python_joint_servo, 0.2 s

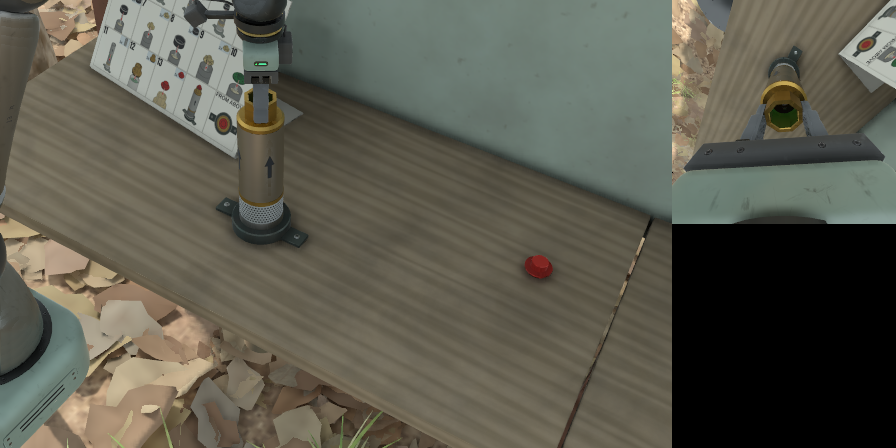R joints 45 17 33 103 -10 64 47, 489 -136 254, 0 0 -100, 81 58 0, 47. Torso joints 538. Base. Camera -306 -671 967, 63 31 -71, 50 -87 6
arm.servo_j([0.778, 0.291, 0.579, 1.791, -0.174, 1.111, 0.812])
arm.gripper.move(0.047)
torso.move(0.538)
base.move(0.000, 0.000, 0.000)

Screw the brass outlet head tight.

arm.servo_j([0.711, 0.280, 0.497, 1.792, -0.147, 1.104, 1.250])
arm.gripper.move(0.034)
